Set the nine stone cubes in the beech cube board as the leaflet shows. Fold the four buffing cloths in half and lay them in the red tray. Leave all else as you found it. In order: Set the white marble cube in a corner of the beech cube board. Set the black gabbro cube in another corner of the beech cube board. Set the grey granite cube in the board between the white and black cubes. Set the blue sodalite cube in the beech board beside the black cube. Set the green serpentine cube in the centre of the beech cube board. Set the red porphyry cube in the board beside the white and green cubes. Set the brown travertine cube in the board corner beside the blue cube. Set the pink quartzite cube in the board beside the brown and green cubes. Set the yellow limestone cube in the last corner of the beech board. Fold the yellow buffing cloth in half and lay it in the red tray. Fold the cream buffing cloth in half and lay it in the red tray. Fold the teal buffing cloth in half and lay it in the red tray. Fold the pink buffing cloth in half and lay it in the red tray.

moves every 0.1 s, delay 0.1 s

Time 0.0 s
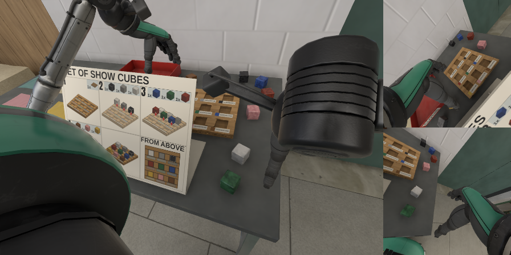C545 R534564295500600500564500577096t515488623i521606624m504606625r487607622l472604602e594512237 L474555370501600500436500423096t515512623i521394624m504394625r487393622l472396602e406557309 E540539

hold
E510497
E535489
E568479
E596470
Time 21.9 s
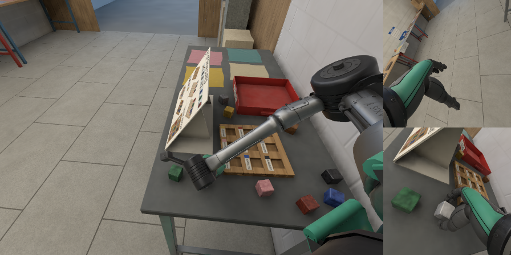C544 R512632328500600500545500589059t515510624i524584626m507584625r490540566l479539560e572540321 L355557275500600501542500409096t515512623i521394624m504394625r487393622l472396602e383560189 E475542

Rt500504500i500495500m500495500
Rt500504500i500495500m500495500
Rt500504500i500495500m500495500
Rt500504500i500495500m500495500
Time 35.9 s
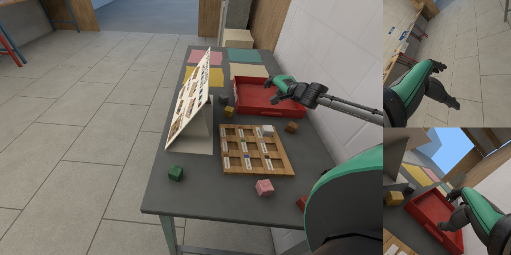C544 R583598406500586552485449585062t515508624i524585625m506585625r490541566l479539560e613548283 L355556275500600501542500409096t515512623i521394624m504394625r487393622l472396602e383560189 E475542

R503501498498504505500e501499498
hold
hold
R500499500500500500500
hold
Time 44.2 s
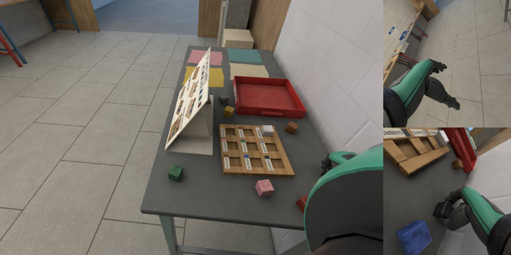C544 R626632332526597503492500600034t515517624i524566625m506567625r490540561l479540555e595581227 L355556275500600501542500409096t515512623i521394624m504394625r487393622l472396602e383560189 E475542

R500498500r500501497l500501498
R500488500
R499476501
R496472502500501500500i498485496r499501499l500501499
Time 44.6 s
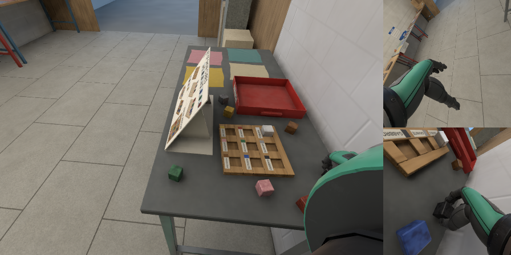C544 R626630332526597503492500600034t514517624i524566625m507567625r490541557l479541552e596581227 L355556275500600501542500409096t515512623i521394624m504394625r487393622l472396602e383560189 E475542

R490472503500502500500
R477475507500503500500
R465480511500503500500t503530492i498485495r500501499
R458485514500503500500
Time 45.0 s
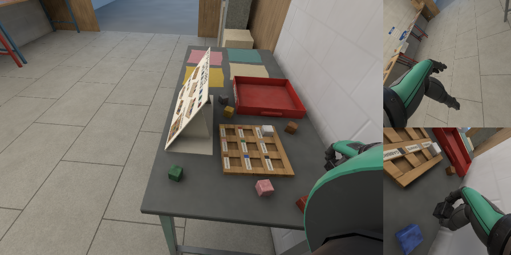C544 R621619334526597502494499600034t514517624i524566626m507567625r490542557l478542551e597580227 L355556275500600501542500409096t515512623i521394624m504394625r487393622l472396602e383560189 E475542

R455490514500503499500
R453495514500503500500
R453499513500503500500
R454503512500503500500
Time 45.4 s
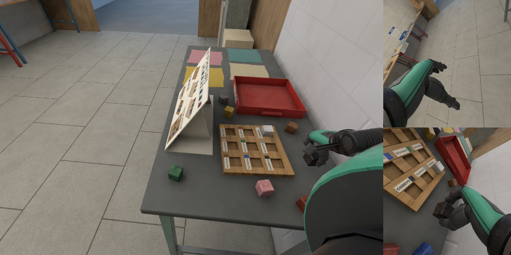C544 R602615340526597501499500600034t515517624i524566626m507566625r490543556l478542551e595584233 L355556275500600500542500409096t515512623i521394624m504394625r487393622l472396602e383560189 E475542

R457505511500502500500
R469509508500502500500
R483514504
R494519501500501501500
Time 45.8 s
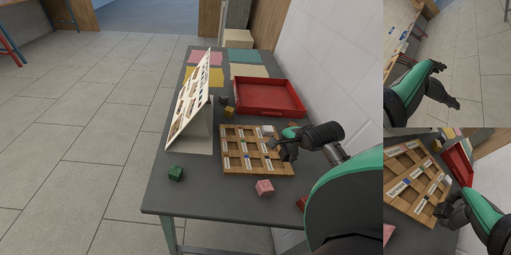C544 R584618345527596499503500600034t515517624i524566626m507566625r490543556l478542551e591589241 L355556275500600500542500409096t515512623i521394624m504394625r487393622l472396602e383560189 E475542

R499520500
R500513499
hold
hold
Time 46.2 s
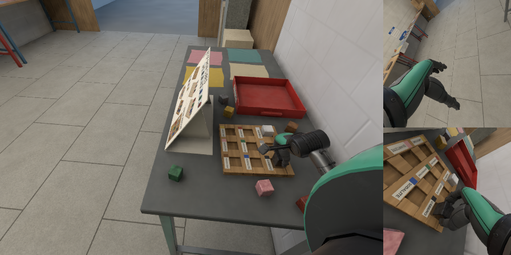C544 R583625345526597499504500600034t515517624i524566626m507566625r490543556l478542551e589591240 L355556275500600501542500409096t515512623i521394624m504394625r487393622l472396602e383560189 E475542

hold
R500499500
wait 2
R500498501
hold
R500499500
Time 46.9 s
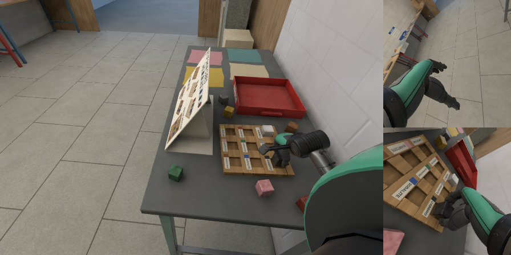C544 R583625345526597499503500600034t515517624i524566626m507566625r490543556l478542551e589591240 L355556275500600501542500409096t515512623i521394624m504394625r487393622l472396602e383560189 E475542

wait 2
R502502501500501501500
R503505503500502503500
R502505503
R500504501
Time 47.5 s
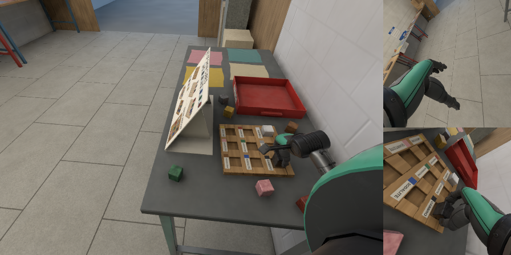C544 R583626346524597499505500600034t515517624i524566626m507566625r490543556l478542551e589591240 L355556275500600501542500409096t515512623i521394624m504394625r487393622l472396602e383560189 E475542

R499505500
R500506500
R500505500
R500504500
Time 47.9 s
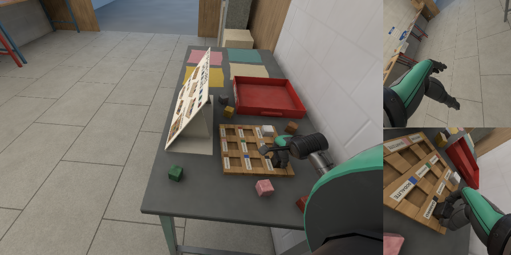C544 R583629346523597499505500600034t515517624i524566625m507566625r490543556l478542551e588591240 L355556275500600501542500409096t515512623i521394624m504394625r487393622l472396602e383560189 E475542

hold
R500503499
hold
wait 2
Rt502516497i499493498m499493498
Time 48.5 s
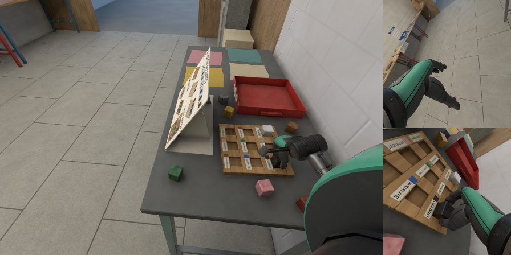C544 R583629346523597500505499600034t515517624i524566625m507566625r490543556l478542551e588591240 L355557275500600501542500409096t515512623i521394624m504394625r487393622l472396602e383560189 E475542

Rt500499500i500499500m500499500
Ri500501500m500501500
Rt500499500i500502500m500502500
Rt500499500i500503500m500503500
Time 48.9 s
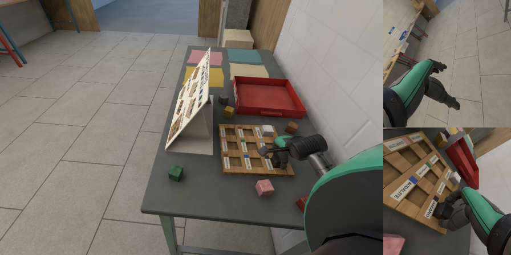C544 R583629346523597500505499600038t515514625i523566625m507567625r490543556l478542551e588591240 L355557275500600501542500409096t515512623i521394624m504394625r487393622l472396602e383560189 E475542

Rt500499500i500504501m500503500
Rt500495500i500514501m500510500r500500503l500499501
Rt500492500i500521500m500515500r500499504l501498505
Rt500495500i500523499r500498507l500499504
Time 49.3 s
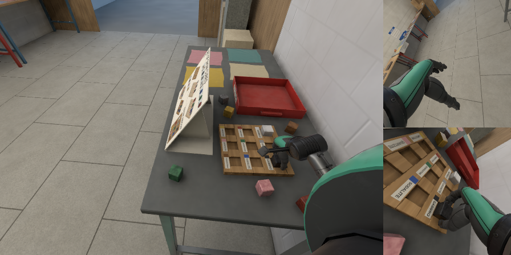C544 R583629346523597499505499600047t515511625i523572625m507575625r490542557l478541552e588591240 L355557275500600501542500409096t515512623i521394624m504394625r487393622l472396602e383560189 E475542

Rt500499500i501519499l500499503
R500503500i501511499r500501503l500500502
Rt500502500r500500502
Ri501501500r500500502l501500502
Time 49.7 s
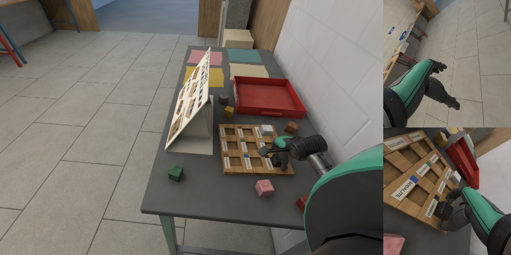C544 R583630346523597499505499600065t514508625i523593624m507584625r490541563l478540556e588591240 L355556275500600501542500409096t515512623i521394624m504394625r487393622l472396602e383560189 E475542

Ri501498500r500499502
Ri501496501l500500502
Ri501495501
Ri501493501l500500501
Ri501492501
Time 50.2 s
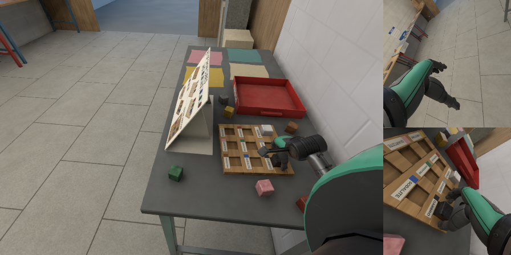C544 R583630346523597500505499600064t514509625i524592625m507584625r490540566l478540559e588591240 L355556275500600501542500409096t515512623i521394624m504394625r487393622l472396602e383560189 E475542

Ri500492501
Ri500492500
Ri500492500
Ri500492500
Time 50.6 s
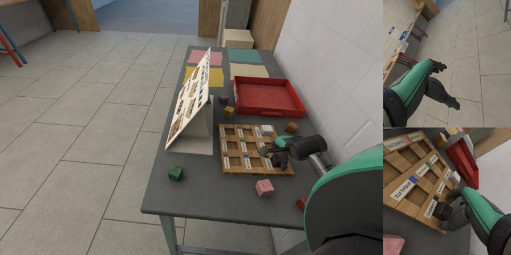C544 R583629346523597500505499600062t514509625i524588625m507584625r490540566l478540559e588591240 L355557275500600501542500409096t515512623i521394624m504394625r487393622l472396602e383560189 E475542

R501502499t501497500i500496500m500502500
R501493499i500498500m500503500
R500481499e508496504
R500469499t500499500i500503500
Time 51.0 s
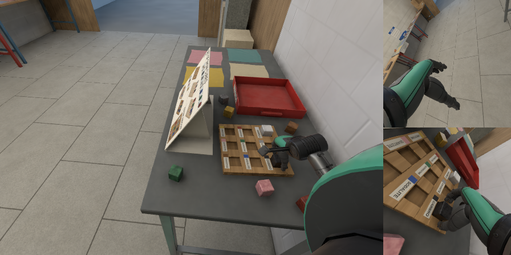C544 R583628346523597499505500600062t515507625i524583625m507586625r490540566l478540559e588591240 L355556275500600501542500409096t515512623i521394624m504394625r487393622l472396602e383560189 E475542

R500465500i500504500
R499471504500498501500
R497479509501494503500i500502500
R494485518502492504500
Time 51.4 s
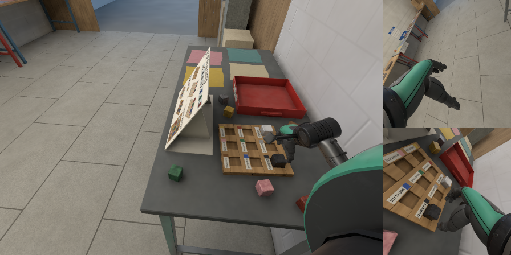C544 R583616346523597499505499600065t515507625i524586625m507587625r490540566l478540559e592589243 L355556275500600501542500409096t515512623i521394624m504394625r487393622l472396602e383560189 E475542

R490488528502492504500
R486490536502492505500
R484491542502491505500
R483493545503491504500
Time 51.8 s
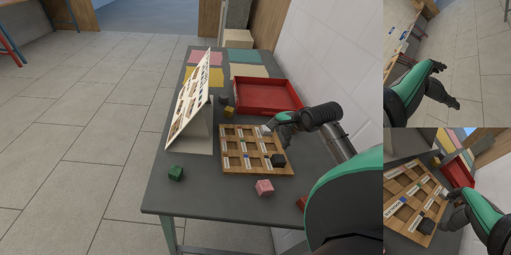C544 R578609358516599505492497600066t515506625i524587625m507587625r490540566l478540559e593589254 L355556275500600501542500409096t515512623i521394624m504394625r487393622l472396602e383560189 E475542

R483494546503492504500
R484496544503492504500
R485498542503491505500
R487500539503491505500
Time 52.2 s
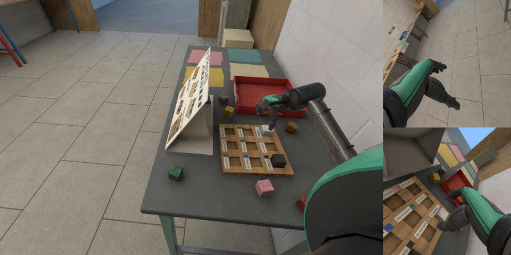C544 R571607378509599510479493598066t515506625i524587625m507587625r490540566l478540559e593586272 L355556275500600501542500409096t515512623i521394624m504394625r487393622l472396602e383560189 E475542

R487500538503492504500
R487501537503492504500
R487501537503491505500
R488500537503491505500
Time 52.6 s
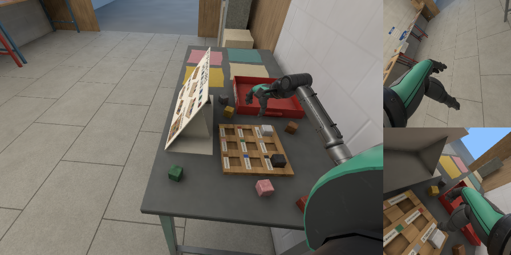C544 R565606395501599513468488594066t515506625i524587625m507587625r490540566l478540559e588582286 L355556275500600501542500409096t515512623i521394624m504394625r487393622l472396602e383560189 E475542

R488500537503491505500
R489501530503493504500
R492501522503495503500
R495500512
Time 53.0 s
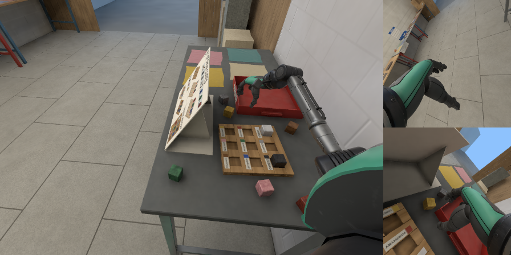C544 R560606410492598517457482589066t515506625i524587625m507587625r490540566l478540559e581576299 L355556275500600500542500409096t515512623i521394624m504394625r487393622l472396602e383560189 E475542

hold
hold
hold
hold
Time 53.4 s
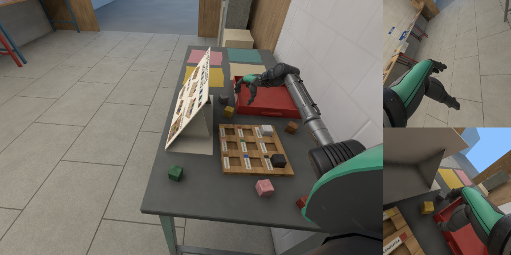C544 R558606413491598518456480587066t515506625i524587625m507587625r490540566l478540559e579575302 L355556275500600501542500409096t515512623i521394624m504394625r487393622l472396602e383560189 E475542

hold
R500501500
hold
hold
hold
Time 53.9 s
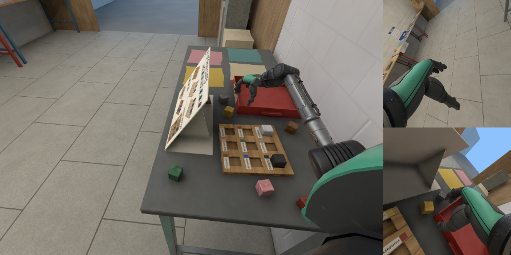C544 R558607413491598518456480587066t515506625i524587625m507587625r490540566l478540559e579575302 L355556275500600501542500409096t515512623i521394624m504394625r487393622l472396602e383560189 E475542

Re505497500
Re513490500
R501500500e519485500
R501501499e521482501
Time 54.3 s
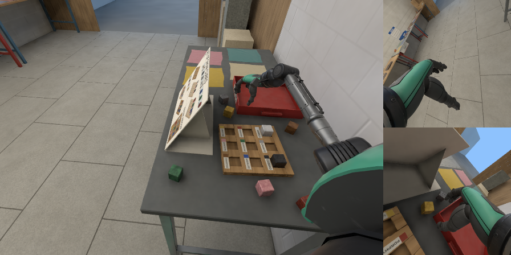C544 R558607414491598518456480587066t515506625i524587625m507587625r490540566l478540559e581574302 L355557275500600501542500409096t515512623i521394624m504394625r487393622l472396602e383560189 E475542

R501501499e519482501
Re516481502
R500500500e514480502
Re512480503
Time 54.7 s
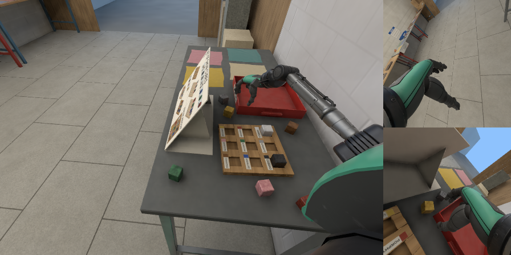C544 R558607413491598518456480587066t515506625i524587625m507587625r490540566l478540559e589566302 L355556275500600501542500409096t515512623i521394624m504394625r487393622l472396602e383560189 E475542

R501500499e511481503
Re509482503
R501500499e507483504
Re506483502
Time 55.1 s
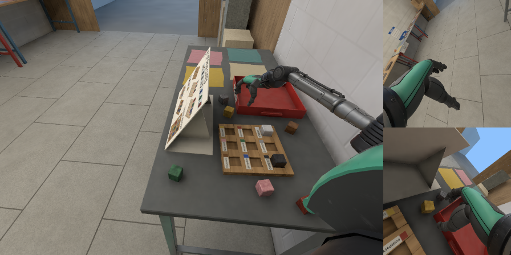C544 R558607413491598518456480587066t515506625i524587625m507587625r490540566l478540559e594557303 L355556275500600501542500409096t515512623i521394624m504394625r487393622l472396602e383560189 E475542

R501500500e503487503
Re501493502
R500500500499500500500
hold
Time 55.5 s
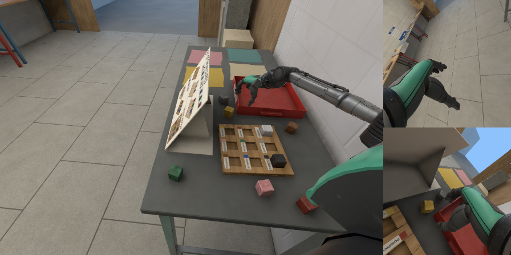C544 R558607414491598518456480587066t515506625i524587625m507587625r490540566l478540559e596552304 L355556275500600501542500409096t515512623i521394624m504394625r487393622l472396602e383560189 E475542

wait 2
L500500500
L500502500
R500499500e502502499 L500504500e500506501
Re504504499 L500506500e499508502
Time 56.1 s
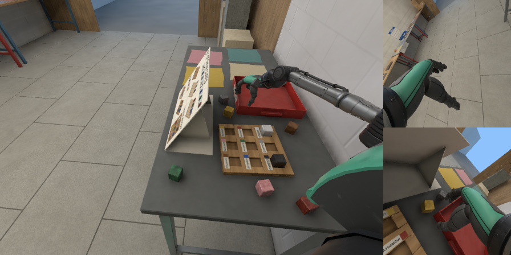C544 R558607413491598517456480587066t515506625i524587625m507587625r490540566l478540559e595552304 L355557275500600501542500409096t515512623i521394624m504394625r487393622l472396602e383560189 E475542

L500508500e499510502
Re504505499 L500508500e500511502
R501498500e504506499 L500511500e500513502
Re504508499 L500514500e500515502
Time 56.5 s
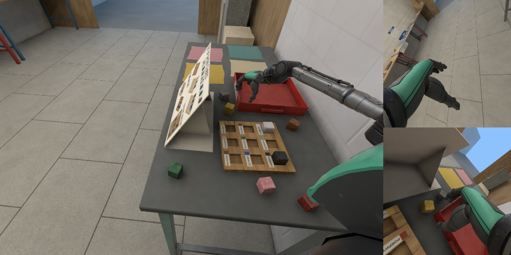C545 R559603412491598518456480587066t515506625i524587625m507587625r490540566l478540559e597550303 L355556274500600501542500409096t515512623i521394624m504394625r487393622l472396602e383560189 E475542

Re505509500 L500515500e499517502
R500498500e505510500 L500516500e499519503
R500499500500500500500e505511500 L500517500e499520503
Re505511500 L500517500e499521503
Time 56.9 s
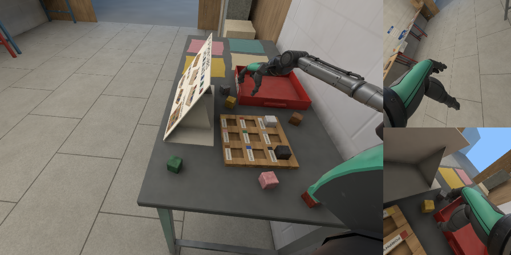C546 R560595410491598517456480587066t515506625i524587625m507587625r490540566l478540559e600546301 L356556272501600500542500409096t515512623i521394624m504394625r487393622l472396602e384561188 E475542

R500499500e504513501 L500520500e499523504
Re504513501 L500521500e499524504
Re504514501 L500521500e499524504
Re503515501 L500522500499500500500e499525504
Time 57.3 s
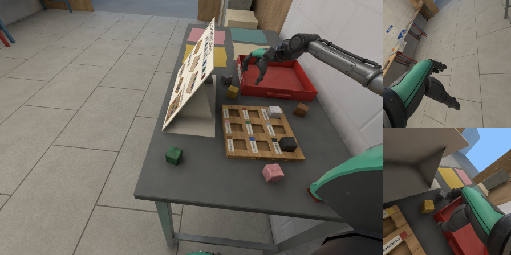C547 R562585407491598518456480587066t515506625i524587625m507587625r490540566l478540559e603542298 L358555270500600501542500409096t515512623i521394624m504394625r487393622l472396602e385561186 E475542

Re503514501 L500522500e499525504
Re503514501 L500522500e500526504
Re502515502 L500522499e500526504
R500499501e502515502 L500522500e500526504
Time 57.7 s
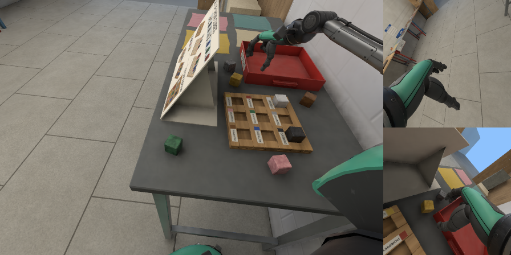C550 R564574403491598518456480587066t515506625i524587625m507587625r490540566l478540559e607537294 L360554266500600500541500409096t515512623i521394624m504394625r487393622l472396602e387562184 E475542

Re501515503 L500522500e499526504
Re501516502 L500521500e499526505
Re501517503 L500520500e499525505
R501499500500501500500e500516503 L500519500e498524505
